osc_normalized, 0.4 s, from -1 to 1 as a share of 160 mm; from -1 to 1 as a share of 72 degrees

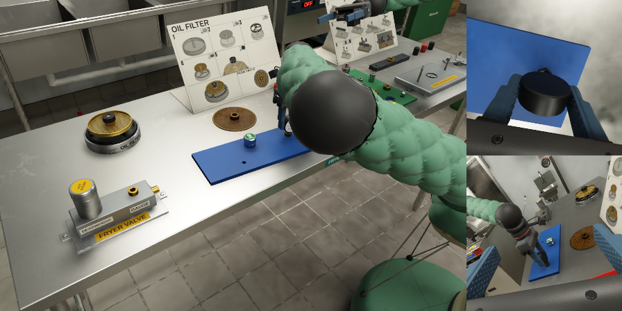R 656 -129 280, 27 96 -7, 91 -28 -31, 110. L 613 201 60, 0 0 -100, -44 -90 0, 53. Base. Camera 221 1031 657, 46 -63 -63, -80 -59 1

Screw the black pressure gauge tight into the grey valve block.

[0.002, 0.001, -0.001, 0.000, 0.000, 0.000, -1.00, 0.001, -0.004, 0.130, -0.001, 0.004, 0.000, 0.21, 0.000, 0.000, 0.000]
